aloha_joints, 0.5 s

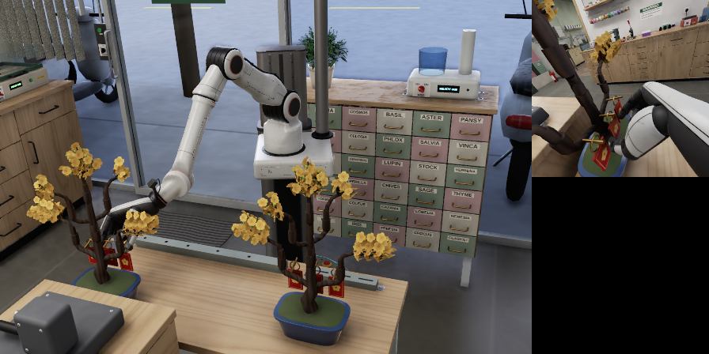R joints 37 46 101 59 -36 41, 643 -515 143, 70 -24 -67, -32 -95 1, 29, tips 21 32 176, 21 102 178, 9 62 105, -14 57 93, -30 56 84. Torso joints 574. Base. Camera 2030 72 1033, -90 -7 -43, -5 100 -6
[0.640, 0.795, 1.766, 1.023, -0.634, 0.722, 0.21, 0.021, 0.032, 0.176, 0.021, 0.102, 0.178, 0.009, 0.062, 0.105, -0.014, 0.057, 0.093, -0.030, 0.056, 0.084, 0.574, 0.000, 0.000, 0.000]

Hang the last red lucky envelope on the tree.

[0.671, 0.615, 1.956, 0.964, -0.627, 0.756, 0.25, 0.022, 0.028, 0.176, 0.021, 0.105, 0.178, 0.009, 0.062, 0.105, -0.014, 0.058, 0.094, -0.030, 0.056, 0.084, 0.574, 0.000, 0.000, 0.000]
